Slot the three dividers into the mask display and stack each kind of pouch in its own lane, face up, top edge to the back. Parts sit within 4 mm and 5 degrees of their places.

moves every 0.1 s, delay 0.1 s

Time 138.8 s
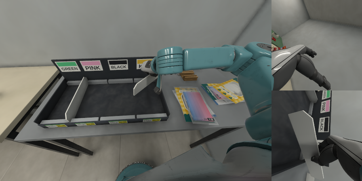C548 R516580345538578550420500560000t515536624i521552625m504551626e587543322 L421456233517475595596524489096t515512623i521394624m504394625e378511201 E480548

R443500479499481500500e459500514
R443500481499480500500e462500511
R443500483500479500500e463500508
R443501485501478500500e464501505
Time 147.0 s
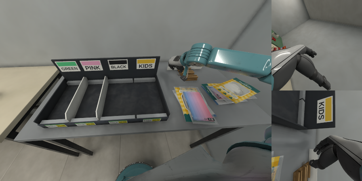C548 R568587375550579535443500582032t515523625i521570626m504570626e618546298 L421455233517475595596524489096t515512623i521394624m504394625e378511201 E480548

R540503545501519499500
R538503547501519499500
R537504548500518500500
R535503549501518500500
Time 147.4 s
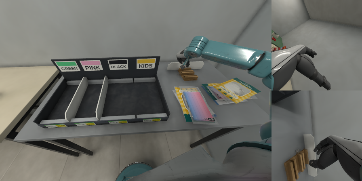C548 R586589394558579519468501595032t515523625i521570626m504570626e611546305 L421455233517475595596524489096t515512623i521394624m504394625e378511201 E480548

R532502548501517500500
R527502544501515500500
R520502532501511499500
R512501520501506499500
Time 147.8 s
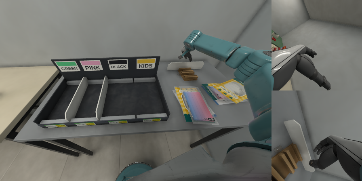C548 R598590410560579507488501599032t515523625i521570626m504570626e600547314 L421455233517475595596524489096t515512623i521394624m504394625e378511201 E480548

R505500510501503500500
R500500504
hold
hold
